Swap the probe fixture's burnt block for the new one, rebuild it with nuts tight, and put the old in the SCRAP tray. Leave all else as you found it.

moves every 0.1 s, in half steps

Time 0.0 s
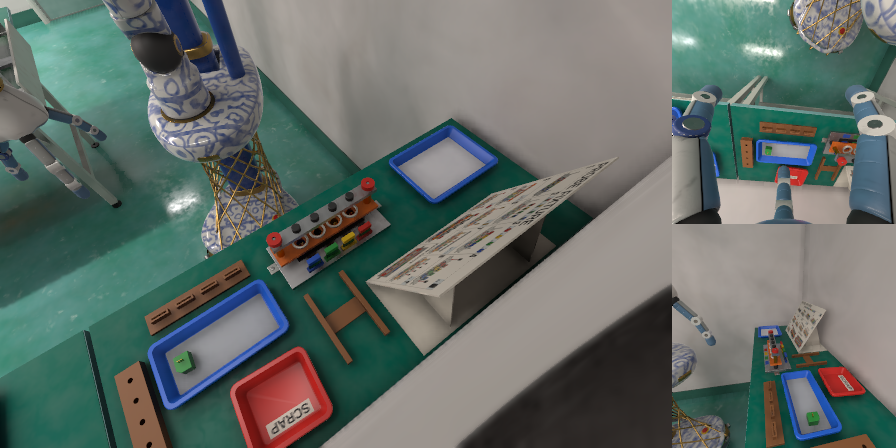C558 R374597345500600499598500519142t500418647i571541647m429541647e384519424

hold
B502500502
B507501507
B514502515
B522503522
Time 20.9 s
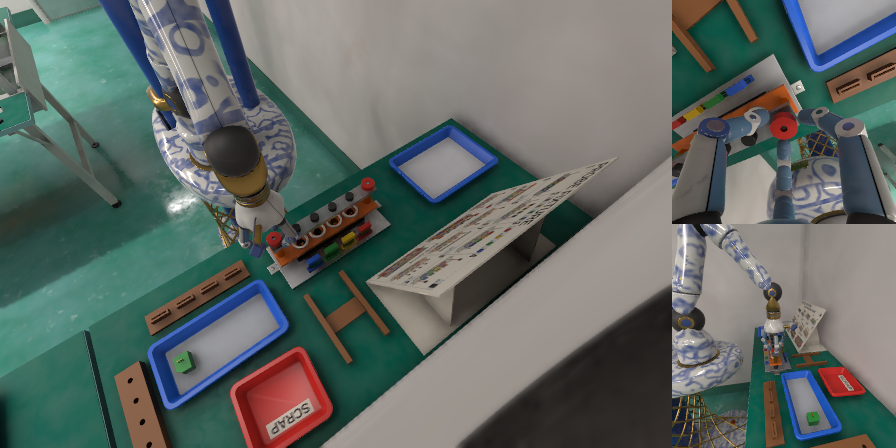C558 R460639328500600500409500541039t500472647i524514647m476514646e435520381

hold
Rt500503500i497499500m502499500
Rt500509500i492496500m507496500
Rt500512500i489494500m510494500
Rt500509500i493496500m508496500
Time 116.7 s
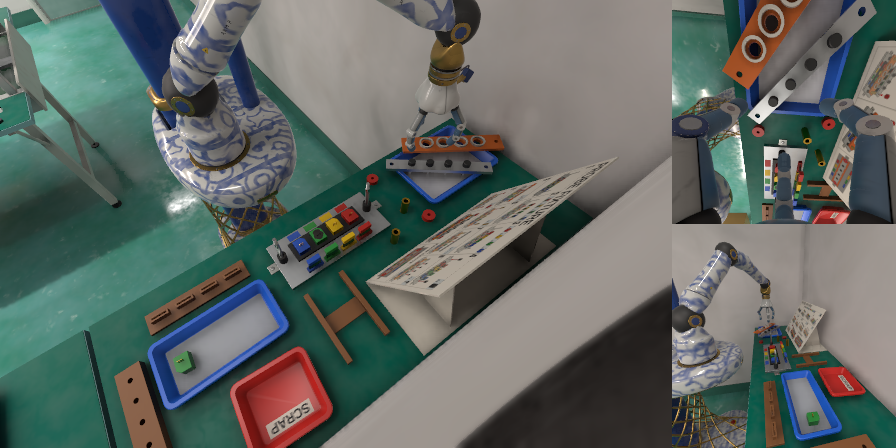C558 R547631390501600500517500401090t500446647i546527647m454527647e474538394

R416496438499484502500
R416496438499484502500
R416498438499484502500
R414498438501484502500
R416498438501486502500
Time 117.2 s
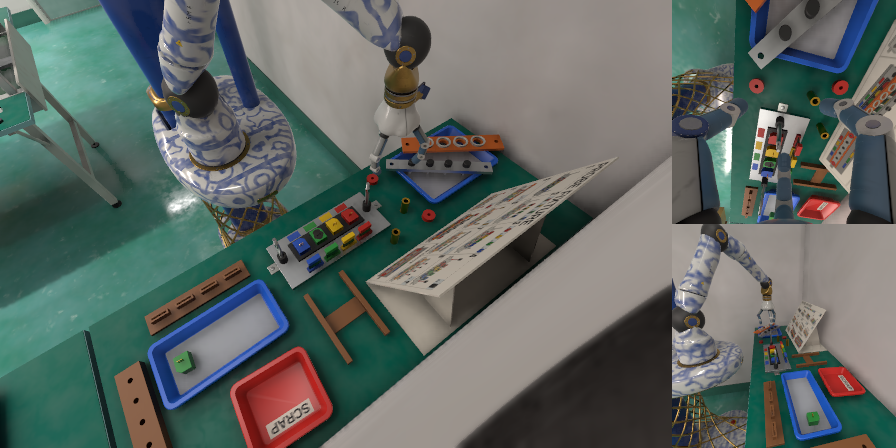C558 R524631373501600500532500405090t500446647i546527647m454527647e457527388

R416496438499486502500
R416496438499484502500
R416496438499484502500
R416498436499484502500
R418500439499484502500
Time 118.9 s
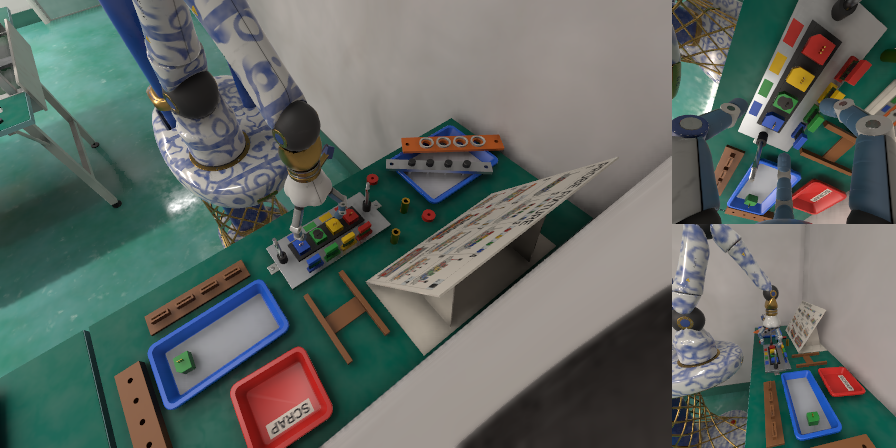C558 R481642342500600500556500417090t500446647i546527647m454527647e439521380

R500504500t500505500i495497500m505497500
R500510500t500511500i490494500m510494500
R500512500t500512500i490494500m510494500
R500510500t500512500i490494500m510494500
R500512500t500512500i490494500m510494500
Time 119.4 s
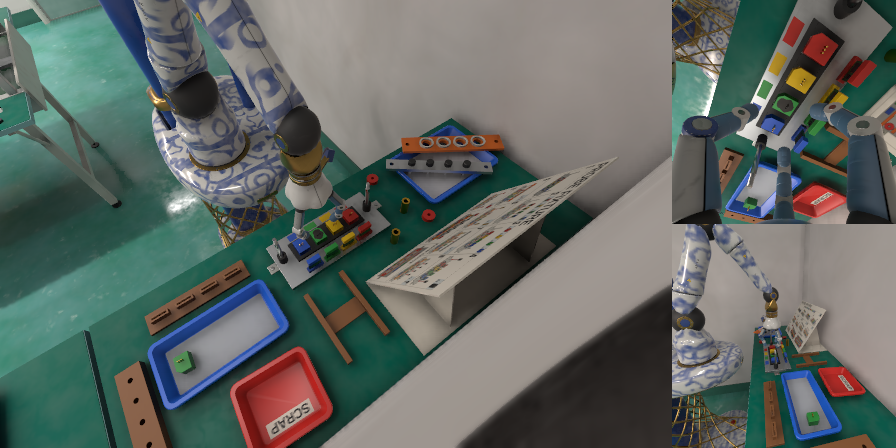C558 R481644342500600500556500417063t500461647i534520647m465520647e440522379

R500512500t500512500i489494500m510494500
R500510500t500505500i496498500m504497500
R500510500t500506498i493496498m507496498
R500512500t500503500i498499500m502499500
R500512500t500502499i497498499m503499499
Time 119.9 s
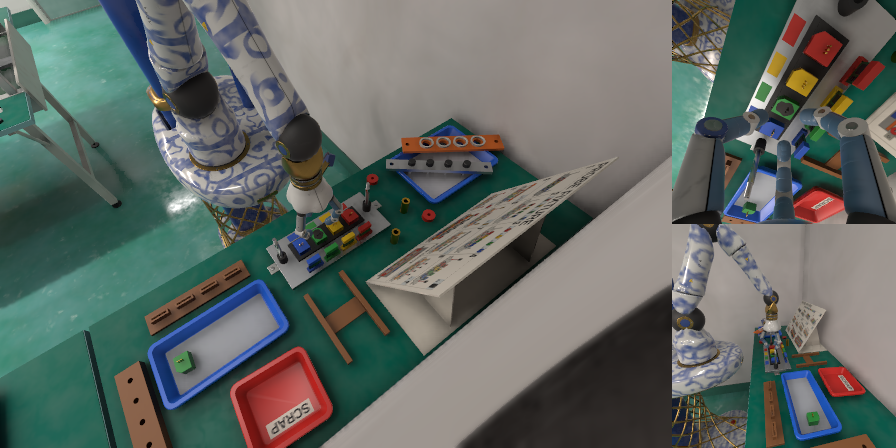C558 R481648342500600500556500417042t500472646i525515646m475515646e442523377

R500512500t500507498i491495497m509495497
R500512500t500499500i500500501m500500501
R500510500t500504499i495497498m505497498
R500510500t500498502i503501502m498501502
R500514500t500503500i496497499m504497499
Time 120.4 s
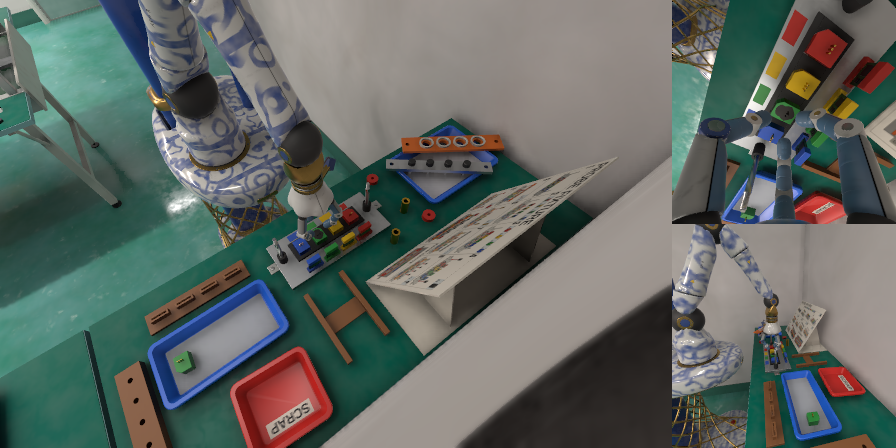C558 R481651342500600500556500417034t500474646i521512646m479513646e444524375

R500518500t500498501i503501501m498501501
R500524500i502501501m498501501
R498532501i503502501
R500534500
R500530500
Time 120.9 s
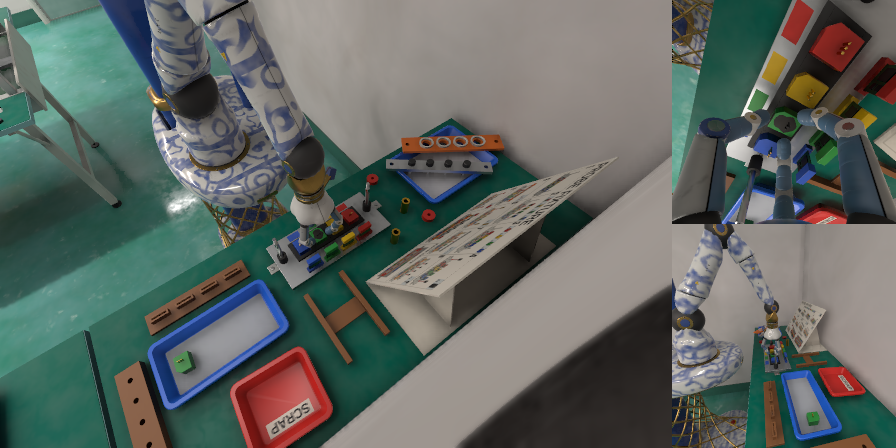C558 R481659342500600500556500417037t500473646i523513646m477513647e449527371

R500518500
hold
hold
Rt500502500i499499500m502499500
Rt500508500i494496500m507496500
Rt500511500i490494500m510494500
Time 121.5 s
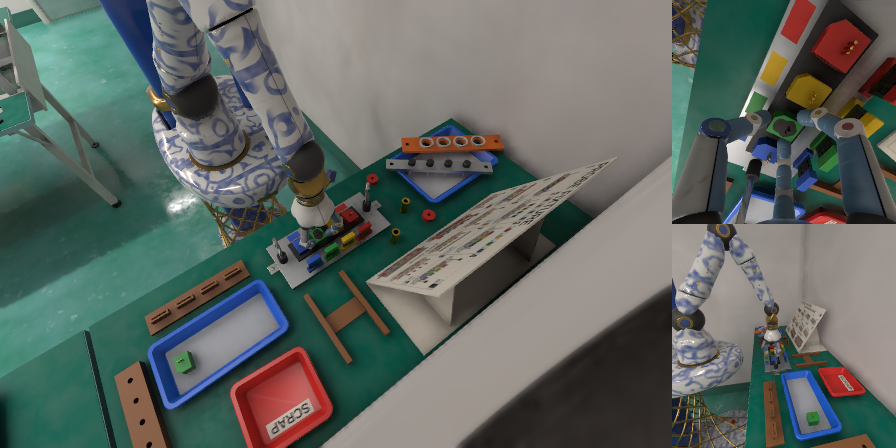C558 R481660342500600500556500417034t500476646i522512646m478512647e450528370

Rt500506500i499500500m501499500
Rt500502498i494498497m506497496
Rt500505496i489495493m512494493
R500498500t500508495i485492492m515492492
R500486500t500508496i486494493m514494493
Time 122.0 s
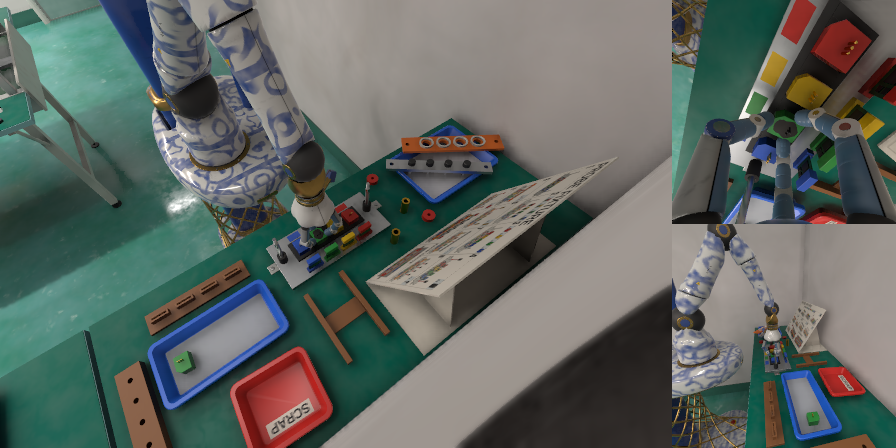C558 R481660342500600500556500417029t500479646i521511646m480511646e450528370

R500472500
R501462498t500507497i487495494
R498458493m514495494
R495452474
R492450450
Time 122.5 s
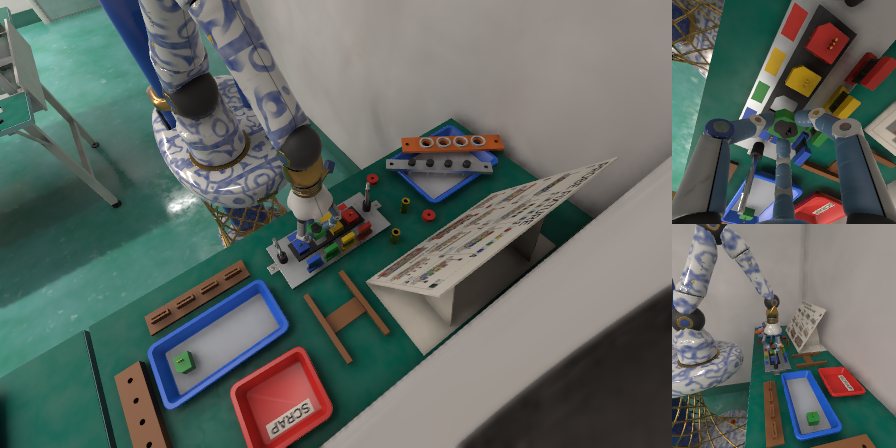C558 R481650340500600500556500417029t500479645i521511646m480511646e444524375

R488464426
R485484408
R483500401
R483506401
R482512403
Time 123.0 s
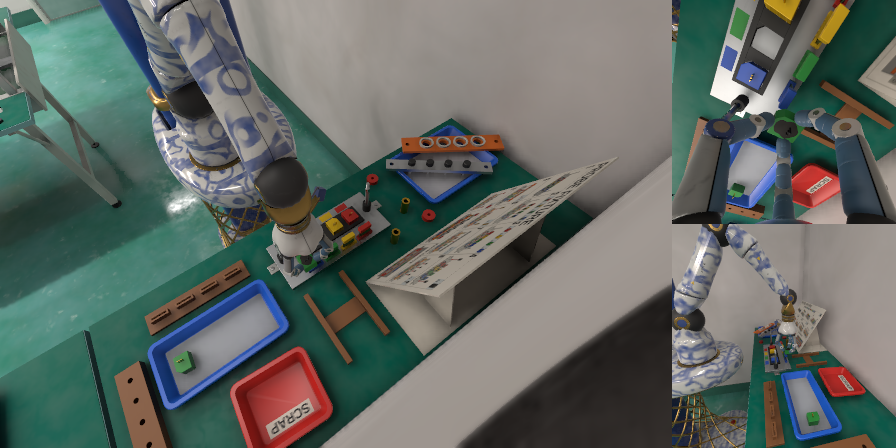C558 R476646316499600501556501417029t500479645i521511646m480511646e443528365

R482514403
R483514401499500498500
R483514401i486496494m515496494
R483516401
R485516402
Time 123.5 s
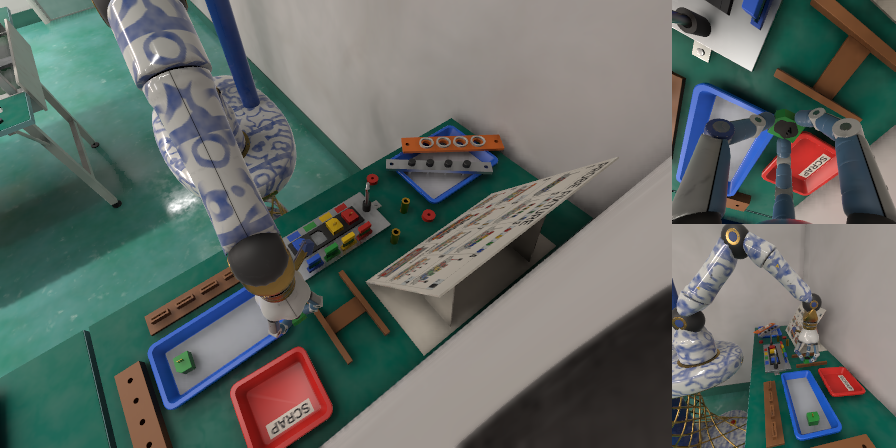C558 R471650289500600501556501417029t500479645i521511646m480511646e444539348

R485514402
R482514403
R483514408
R485514415
R490510435
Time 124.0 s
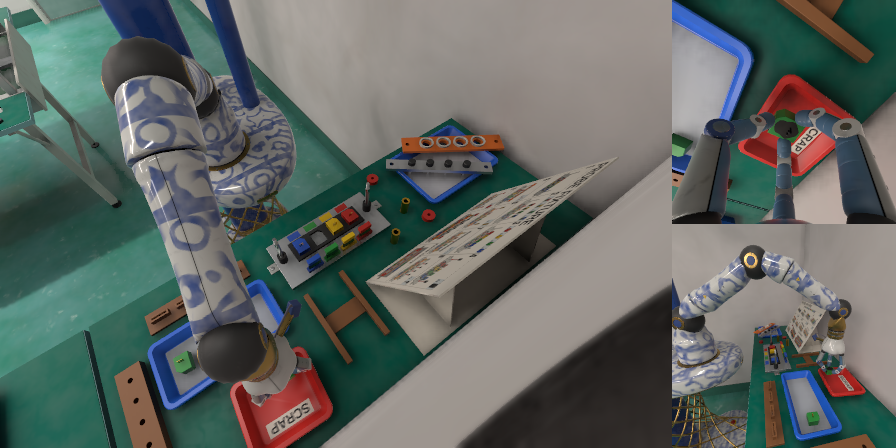C558 R466653264500600501556501417029t500479645i521511646m480512646e443555332

R493506459
R498502479t500506498i484496494
hold
hold
hold
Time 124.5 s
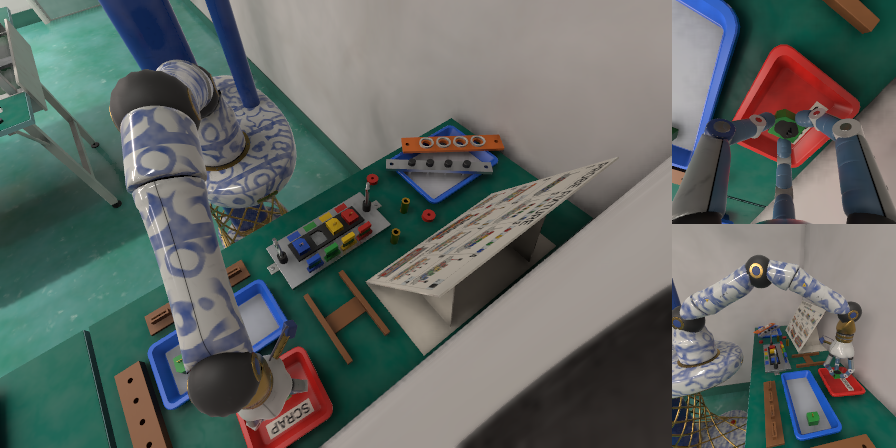C558 R465654258500600500556500417029t500480645i521512646m480512646e442560329

hold
hold
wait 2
R499512502
R499526502500502500500
R499532502
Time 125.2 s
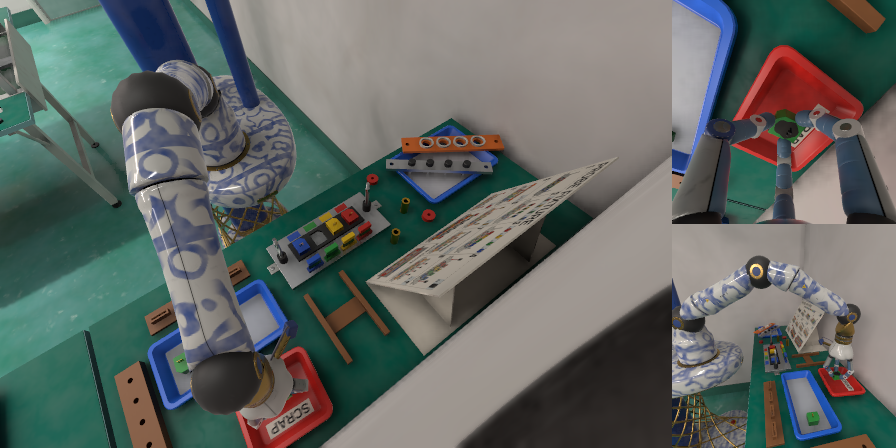C558 R465657258500600500556500417029t500480645i521512646m480512646e443561329

R500528500
R500522500
R500514500t500504498
R499506502
R499502502
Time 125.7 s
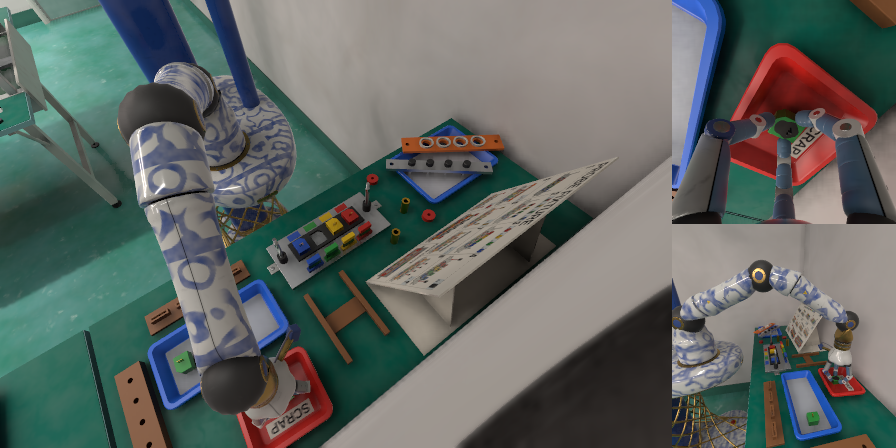C558 R465662258500600500555500417029t500479645i521512646m480512646e443564328

R500500500i484496493m516496493
hold
Rt500503499i488497495m512497495
Rt500501500i496499499m504499499
R500498500t500499500i501500500m499500500
R500496500t500499500i501501500m499501500
R500492500t500498500i501501500m499501500
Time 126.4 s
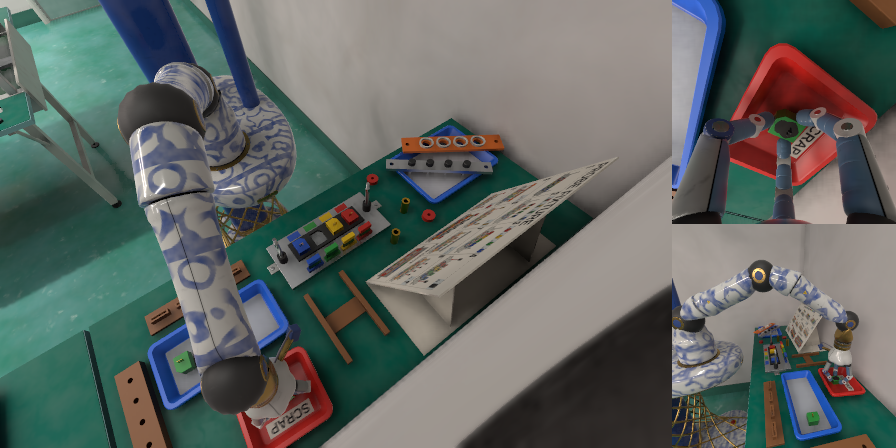C558 R466662258500600500555500417032t500478645i523512646m478512647e443564328

R500480500t500497500i502501500m499501500
R498466499500504500500t500493500i505503500m495503500
R488458499500522500500t500492501i506504500m494504500
R475462499500544500500t500493501i504503500m495503500
R466476496500564500500
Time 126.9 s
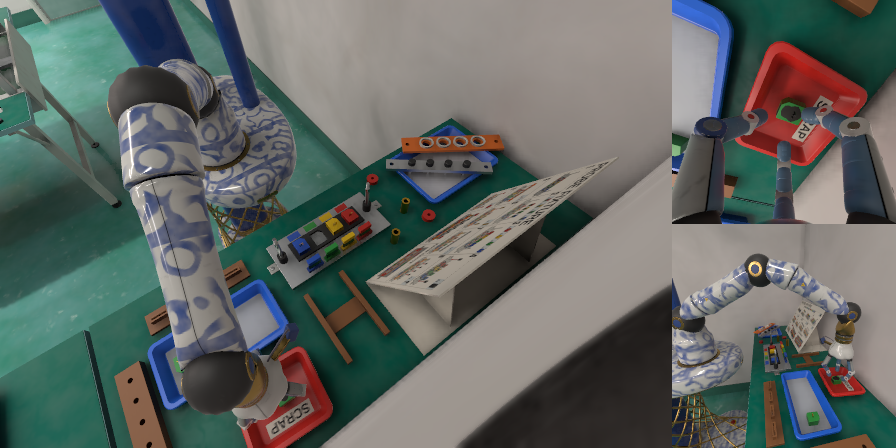C558 R463654258500600500540500408047t500470646i528516646m473516647e442559330

R460490495502576501500t500498500
R457496496502580501500m499500500
R456498495499580502500t500499500
R456498495499580502500
R456498495500580500500
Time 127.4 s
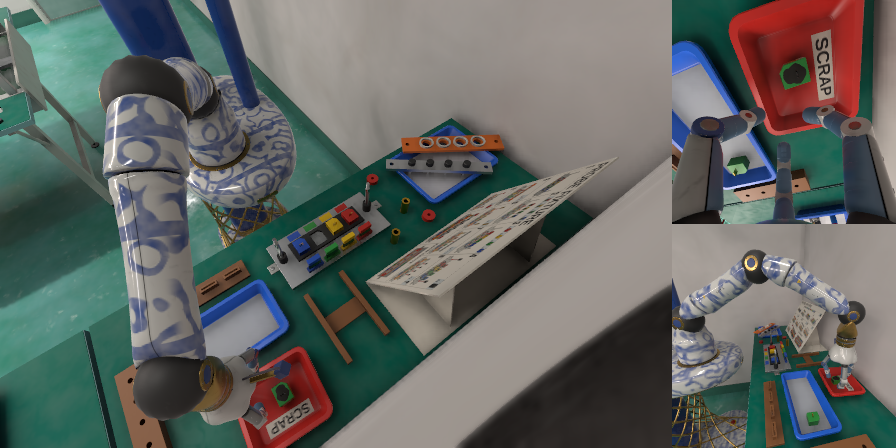C558 R451652257500600500467500405049t500467646i528516646m471516647e441557331

R456498495500580500500
R456498495499582502500
R457498496501582502500
R457498496502580501500
R456498495500580500500
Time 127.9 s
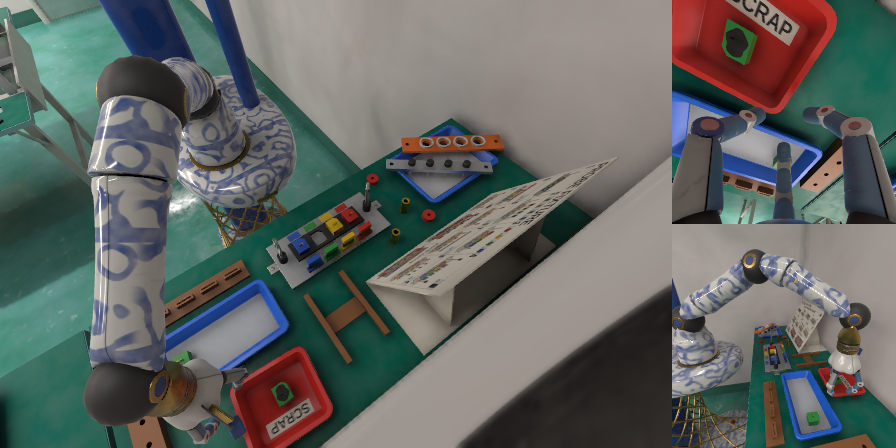C558 R439652256500600500411500455050t500467646i528516646m471516647e440557330

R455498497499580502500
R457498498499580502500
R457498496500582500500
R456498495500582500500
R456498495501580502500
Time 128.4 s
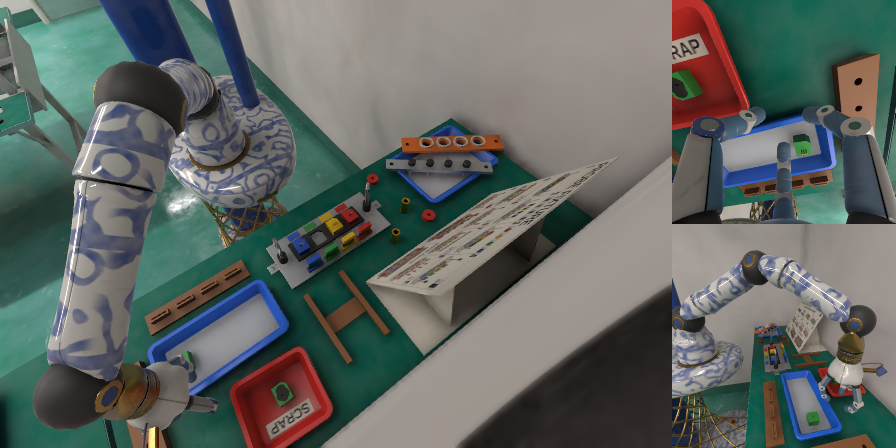C558 R427651255501600500405501530050t500467646i528516646m471516647e439558329

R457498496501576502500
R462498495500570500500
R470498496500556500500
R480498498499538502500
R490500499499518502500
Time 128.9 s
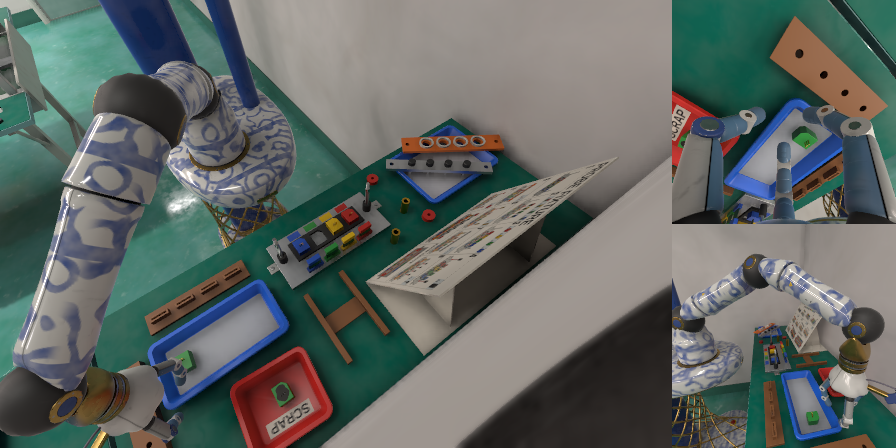C558 R418651254500600500436500577050t500467646i528516646m471516647e438560328

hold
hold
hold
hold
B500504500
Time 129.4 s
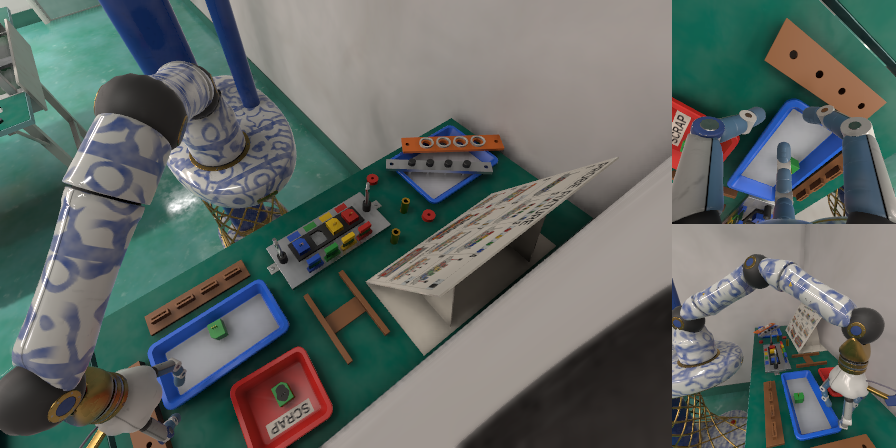C558 R418651254500600500438500578050t500467646i528516646m471516647e438561328

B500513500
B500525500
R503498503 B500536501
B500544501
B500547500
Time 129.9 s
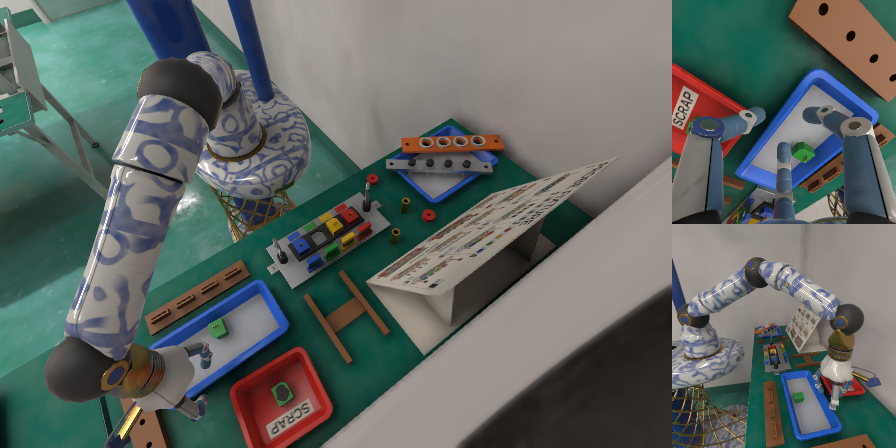C558 R431651263500600500438500578050t500467646i528516646m471516647e451560336

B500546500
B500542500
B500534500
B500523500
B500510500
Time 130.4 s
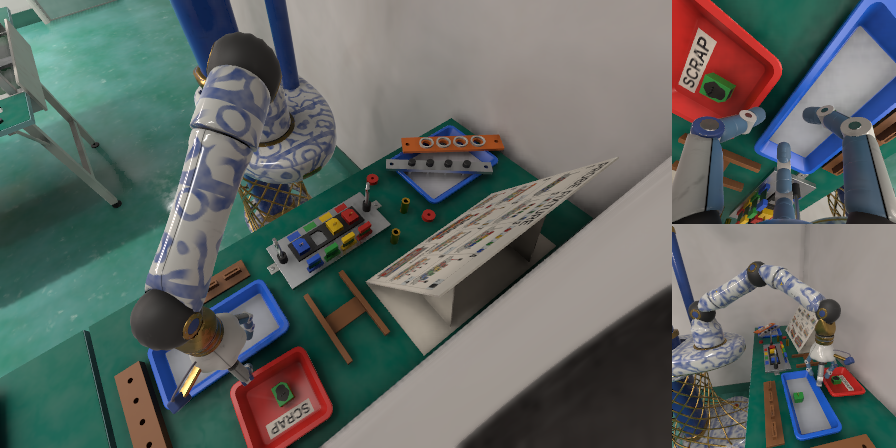C558 R447651274500600500438500578050t500467646i528516646m471516647e467560348

hold
hold
R480500498500502500500
R456502495500506500500
R425504493500510500500
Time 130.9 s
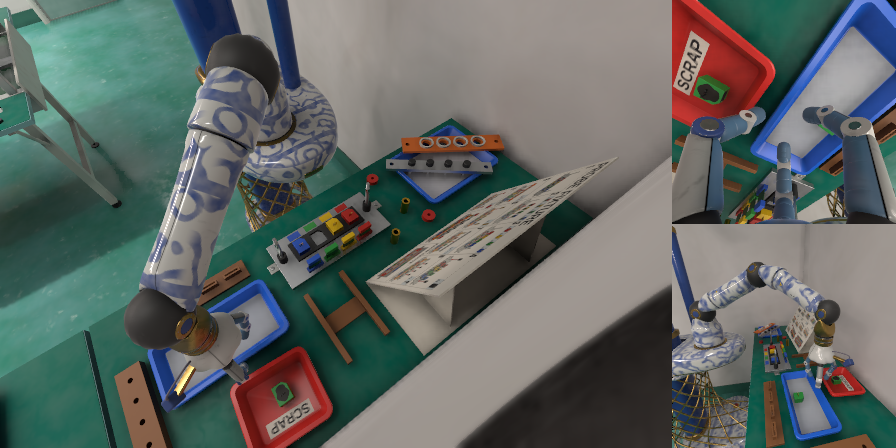C558 R442651274500600500439500580050t500467646i528516646m471516647e465561347

R409504492500514500500
R401504490500514500500
R403504491500512500500
R423502492498510499500
R449502496498508499500
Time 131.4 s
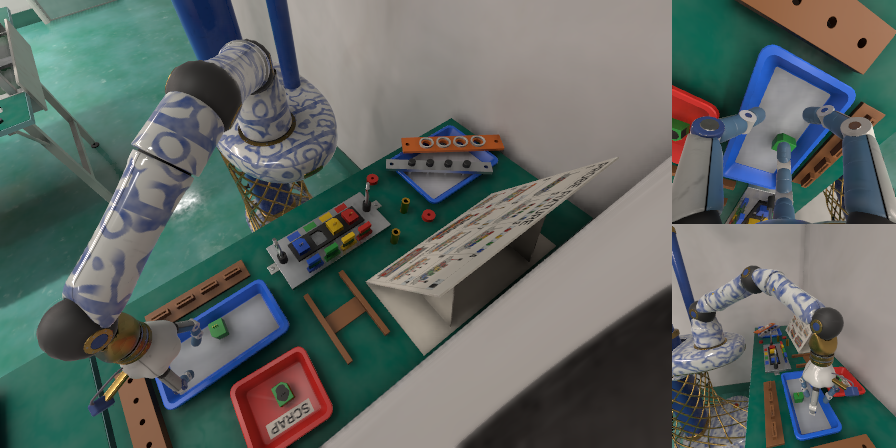C558 R418652272500600500449500586050t500467646i528516646m471516647e451566342

R475500499
R492500500
hold
hold
R511500512
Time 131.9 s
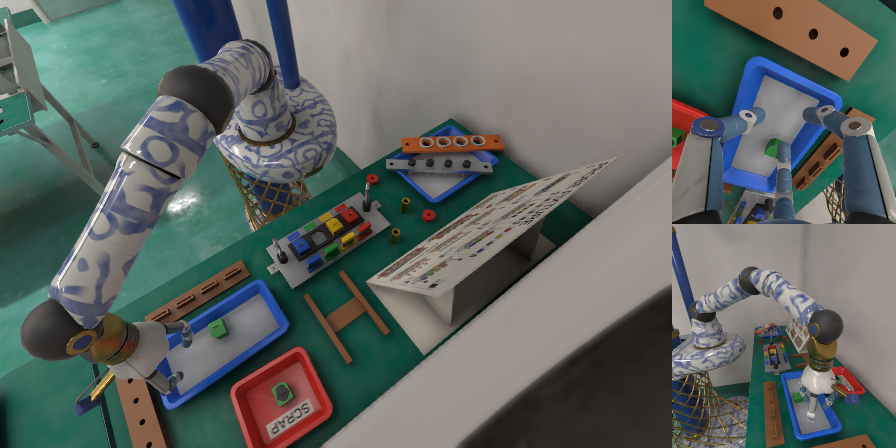C558 R415652272500600500450500587050t500467646i528516646m471516647e449567342

R523498528
R539494545500498500500
R548496558
R551504561502498501500
R547514555
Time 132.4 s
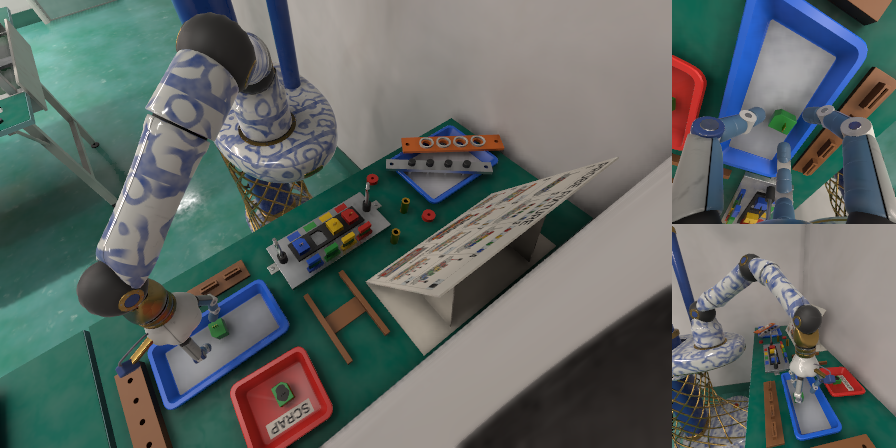C558 R427653285500600499449501586050t500467646i528516646m471516647e459555349

R528528533
R511538513
R501538502
R500530500
R500518500
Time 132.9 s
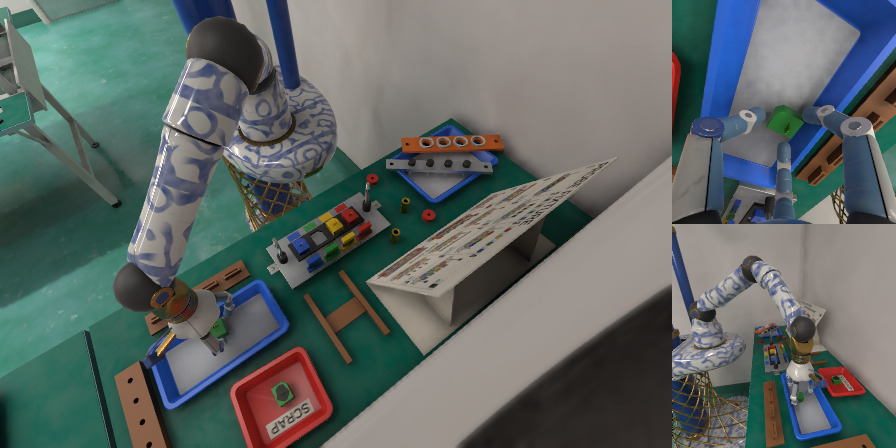C558 R429662288500600500449500586050t500467646i528516646m471516647e462556349

hold
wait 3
Rt500502500i498499500m503499500
Rt500508500i493496500m507496500
Rt500511500i490494500m511494500
Rt500511500i490494500m511494500
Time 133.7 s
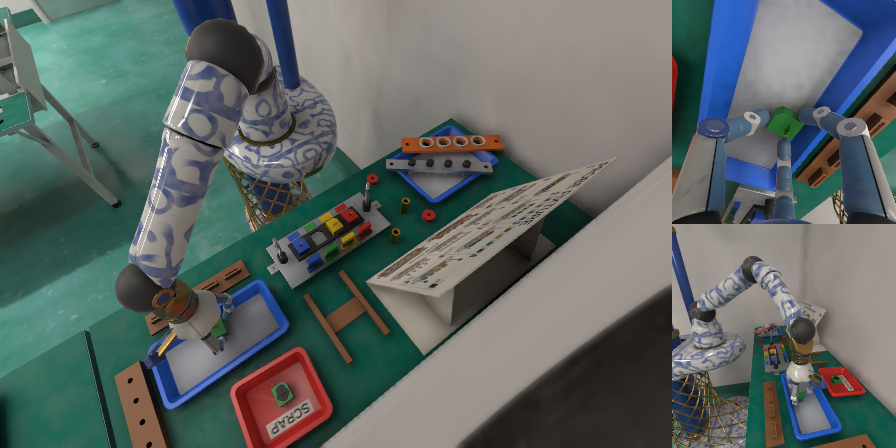C558 R429662288500600500449500586037t500474646i523513646m477513647e462557349

Rt500512500i490494500m511494500
Rt500502499i496498498m504498498
Rt500504496i490495494m509495494
Rt500507495i485492491m515492491
R500496500i485493493
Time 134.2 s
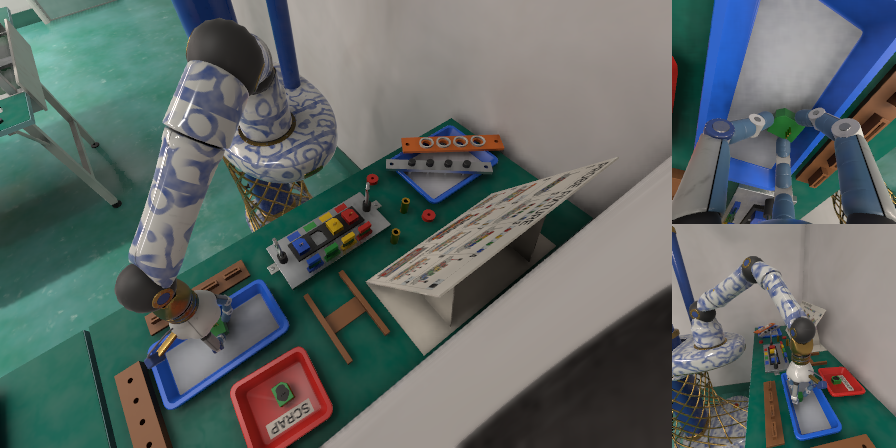C558 R429662288500600500449500586029t500478646i521511646m480510646e462557349

R500478500i486494494m514495494
R500458500i486495494
R500432500
R502410501500496500500
R511402512500480500500
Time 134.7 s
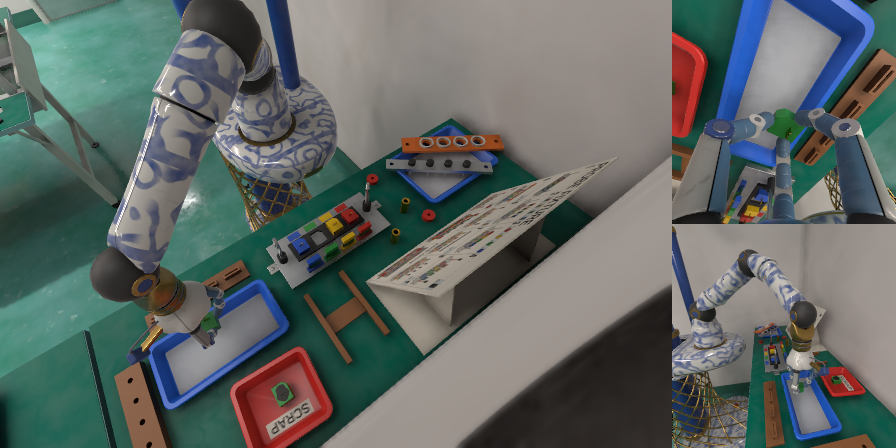C558 R429648288500600500448500586029t500479646i521511646m480510646e462550353

R522406525500460500500
R535424537500438500500
R543446546502424501500
R546466549502418501500m515496493
R548478549502416501500
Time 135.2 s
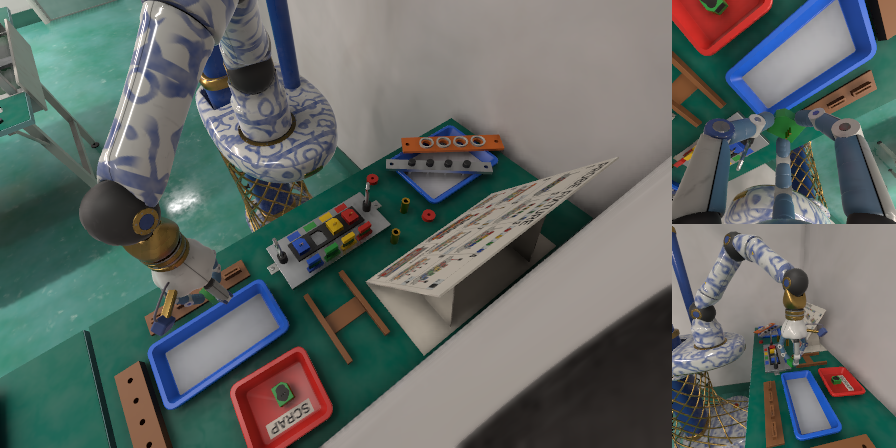C558 R438630298500600499410500544029t500479646i521511646m480510646e462534369

R548486549502416499500
R548492549502418499500
R546494551502418499500
R546494551500418500500
R546494549500418500500i485495493
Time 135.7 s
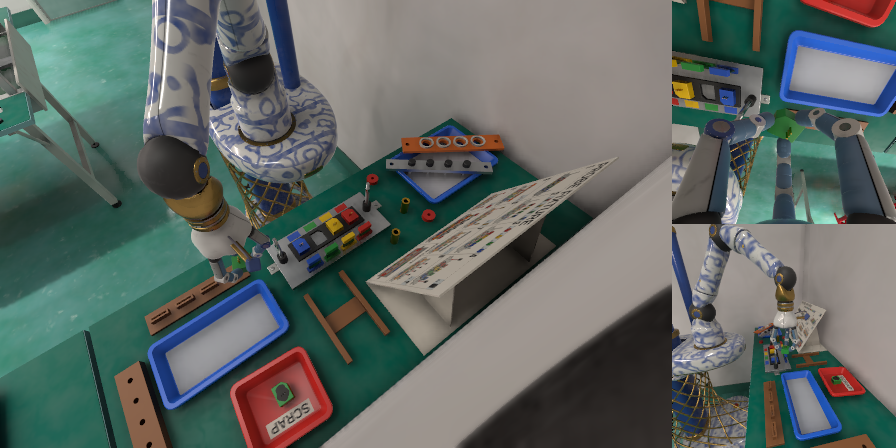C558 R451627312500600499406499467029t500479645i521511646m480511646e460525383

R546494549502418499500
R546494549502418499500
R544494548501418498500
R546494551500418500500
R546494551502418501500
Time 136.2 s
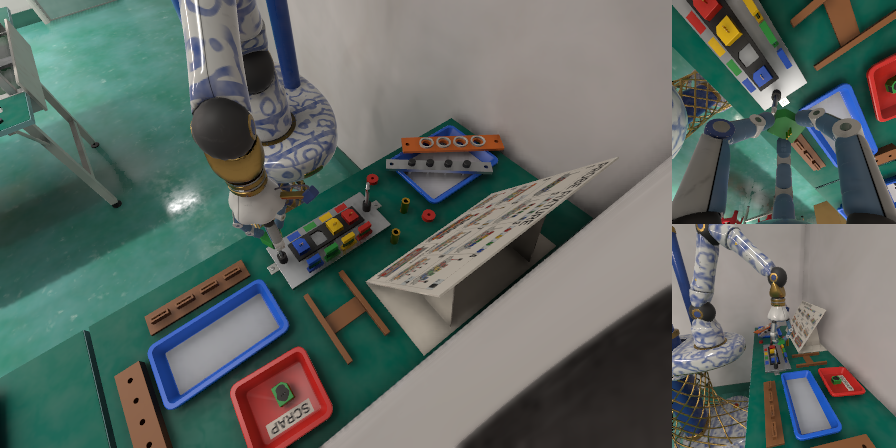C558 R464626325500600499456499410029t500479645i521511646m480511646e457520394

R544498548502420499500
R544504548502420499500
R546514549502418501500
R546526549502420501500
R538552542501430498500t500506498i484496494m515496494
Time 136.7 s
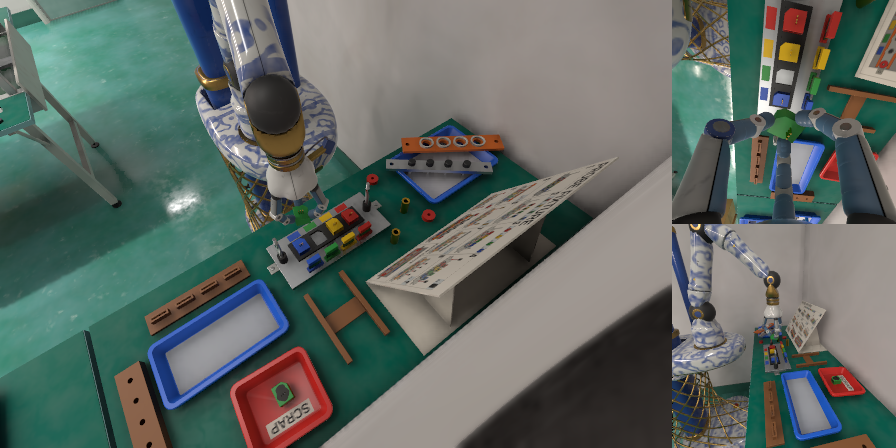C558 R477629338499600500532500405029t500479645i521511646m480511646e456518400

R529576536501444498500
R517590520501468498500
R506590508501488498500
R499572502
R500548500
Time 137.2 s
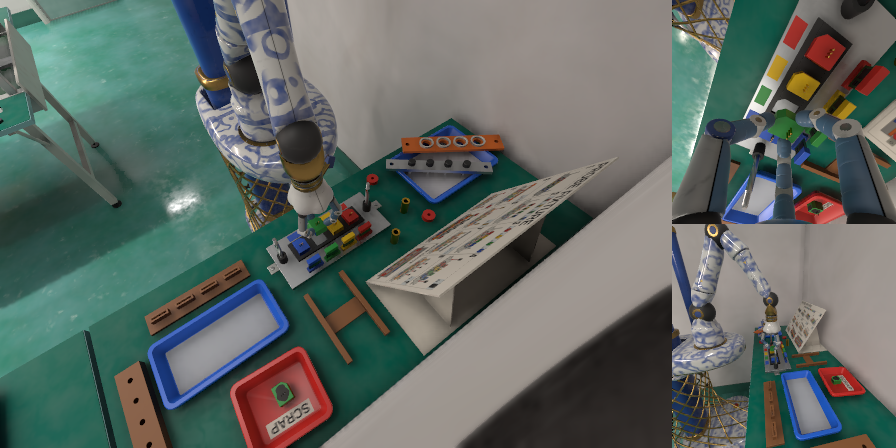C558 R481651343500600500557500418029t500480645i521512646m480512646e464523389

R500522500
R498506499
hold
hold
hold
R498502499
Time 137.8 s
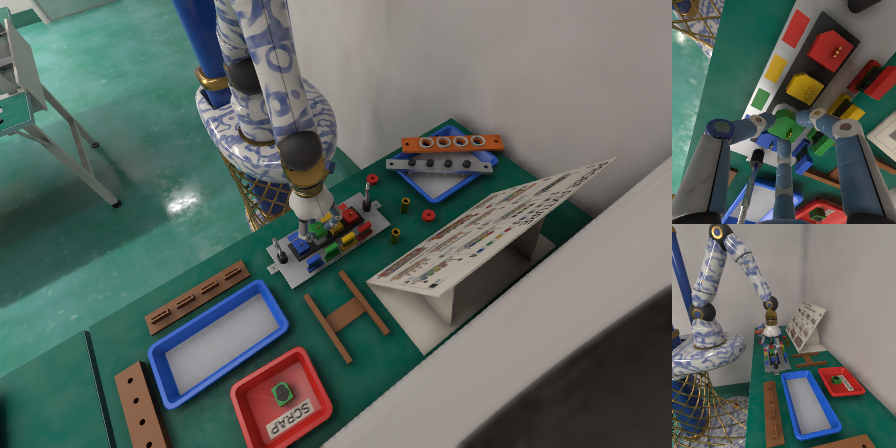C558 R481654343500600500556500417029t500480645i521512646m480512646e465525386

R498506499500498500500
R498506499t500504498m516496493
R498506499
R498508499
R500508500i484496493
